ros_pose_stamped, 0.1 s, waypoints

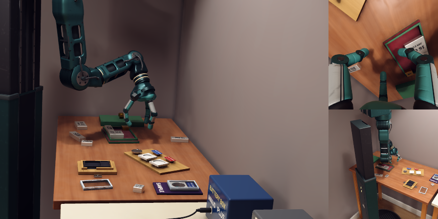R 301 222 936, 1 2 -100, -84 54 0, 78, tips 0 -48 153, 41 24 152, -41 24 153. Base. Camera 814 -1527 1393, -23 95 -21, 96 25 7
pose: {position: {x: 0.3012, y: 0.2217, z: 0.9360}, orientation: {x: -0.478, y: 0.878, z: 0.004, w: 0.010}}
gripper: {position: 0.0782}
thumb: {thumb_x: 0.0000, thumb_y: -0.0476, thumb_z: 0.1526}
index: {index_x: 0.0411, index_y: 0.0237, index_z: 0.1522}
middle: {middle_x: -0.0408, middle_y: 0.0235, middle_z: 0.1527}
base: {forward: 0.0000, left: 0.0000, turn_left: 0.000}

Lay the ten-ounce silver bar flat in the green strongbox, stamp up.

pose: {position: {x: 0.3825, y: 0.2688, z: 0.9364}, orientation: {x: -0.451, y: 0.892, z: 0.000, w: 0.007}}
gripper: {position: 0.0788}
thumb: {thumb_x: 0.0000, thumb_y: -0.0468, thumb_z: 0.1522}
index: {index_x: 0.0417, index_y: 0.0237, index_z: 0.1523}
middle: {middle_x: -0.0415, middle_y: 0.0234, middle_z: 0.1528}
base: {forward: 0.0010, left: 0.0000, turn_left: 0.000}
